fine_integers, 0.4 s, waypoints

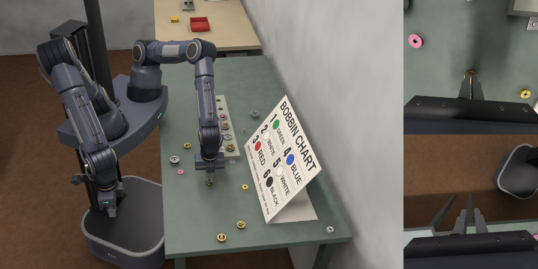R 308 -482 163, 0 0 -100, -50 86 0, 15. L 487 -112 30, 0 0 -100, 88 48 0, 3. Base. Camera 889 -1094 1155, -31 70 -65, 91 41 0
30794,-48156,16266,8197,-30303,-46,1487,48697,-11192,2960,-15999,-27027,-53,287,0,0,0

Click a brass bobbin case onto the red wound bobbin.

30790,-48157,16269,8242,-30390,-92,1487,47903,-7999,8442,-15818,-27181,-92,31,5,8,-5
